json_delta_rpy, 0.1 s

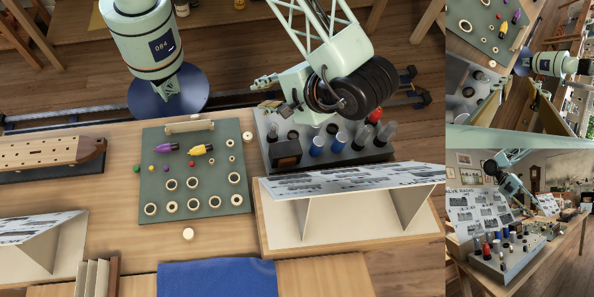R 776 -62 220, -69 6 -72, -70 18 69, 44. Base. Camera 1109 -458 880, -39 27 -88, 68 73 -8

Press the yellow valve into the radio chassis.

{"arm": {"position": {"x": -5.6, "y": -14.8, "z": -1.3}, "rotation": {"roll": 5.9, "pitch": -1.8, "yaw": -2.6}}}
